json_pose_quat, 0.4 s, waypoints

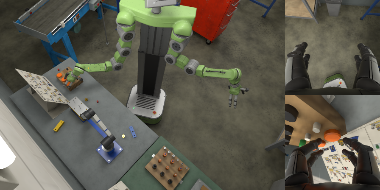R 355 -679 91, 16 -62 -76, 97 26 0, 53, tips 18 -34 147, 18 35 147, -18 35 147, -18 -35 146. L 270 718 261, 17 47 -87, 91 -42 -5, 126, tips 18 74 147, 18 -74 147, -18 -74 147, -18 74 147. Base. Camera 1137 137 1505, -50 -9 -86, -23 97 4
{"right": {"position": [0.355, -0.679, 0.091], "rotation": [0.271, 0.573, 0.744, -0.211], "gripper": 0.053, "thumb": [0.018, -0.034, 0.147], "index": [0.018, 0.035, 0.147], "middle": [-0.018, 0.035, 0.147], "ring": [-0.018, -0.035, 0.146]}, "left": {"position": [0.270, 0.718, 0.261], "rotation": [0.160, -0.816, -0.516, -0.203], "gripper": 0.126, "thumb": [0.018, 0.074, 0.147], "index": [0.018, -0.074, 0.147], "middle": [-0.018, -0.074, 0.147], "ring": [-0.018, 0.074, 0.147]}, "base": [0.000, 0.000, 0.000]}

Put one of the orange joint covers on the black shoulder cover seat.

{"right": {"position": [0.355, -0.679, 0.083], "rotation": [0.272, 0.572, 0.744, -0.211], "thumb": [0.018, -0.034, 0.146], "middle": [-0.018, 0.034, 0.146]}, "left": {"position": [0.269, 0.718, 0.262]}}
